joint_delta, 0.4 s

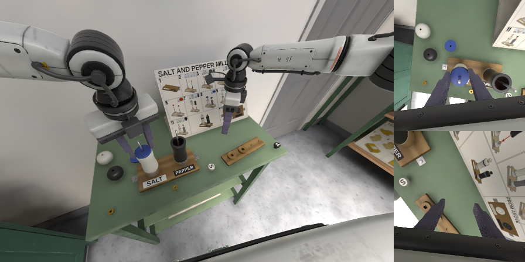R joints 108 38 -113 87 -75 79 -19, 518 -221 86, 0 0 -100, 90 -43 0, 72. L joints 122 26 -110 113 -74 78 -72, 412 97 147, 16 8 -98, 46 -89 0, 45. Torso joints 359. Base. Camera 148 -17 468, 68 -14 -72, -21 -98 0

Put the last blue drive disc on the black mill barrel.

L500500500500500500500525 B500500500
